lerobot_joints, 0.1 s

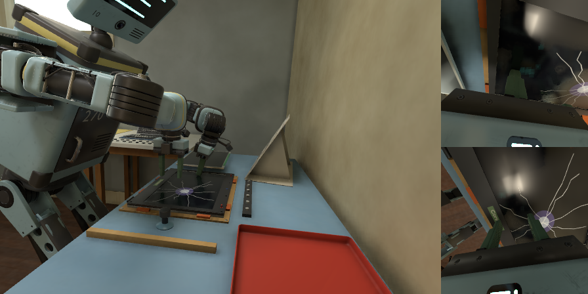R joints 107 14 -98 114 78 -84 17, 354 0 53, 0 0 -100, 100 -9 0, 54. L joints 92 32 -81 101 83 -95 68, 425 132 24, -25 0 -97, 0 -100 0, 0. Torso joints 409. Base. Camera 624 -767 311, -13 97 -19, 99 14 5
{"right_j1.pos": 107.4, "right_j2.pos": 14.1, "right_j3.pos": -98.4, "right_j4.pos": 114.4, "right_j5.pos": 77.7, "right_j6.pos": -84.1, "right_j7.pos": 16.7, "right_grip.pos": 49, "left_j1.pos": 92.4, "left_j2.pos": 32.4, "left_j3.pos": -81.2, "left_j4.pos": 101.4, "left_j5.pos": 83.0, "left_j6.pos": -95.1, "left_j7.pos": 68.3, "left_grip.pos": 0, "t1.pos": 408.6, "forward.pos": 0.0, "left.pos": 0.0, "turn_left.pos": 0.0}

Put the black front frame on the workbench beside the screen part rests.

{"right_j1.pos": 106.7, "right_j2.pos": 12.5, "right_j3.pos": -100.7, "right_j4.pos": 118.3, "right_j5.pos": 75.7, "right_j6.pos": -83.9, "right_j7.pos": 17.2, "right_grip.pos": 49, "left_j1.pos": 91.6, "left_j2.pos": 32.3, "left_j3.pos": -81.9, "left_j4.pos": 100.5, "left_j5.pos": 82.2, "left_j6.pos": -94.3, "left_j7.pos": 67.7, "left_grip.pos": 0, "t1.pos": 407.9, "forward.pos": 0.1, "left.pos": 0.0, "turn_left.pos": 0.0}
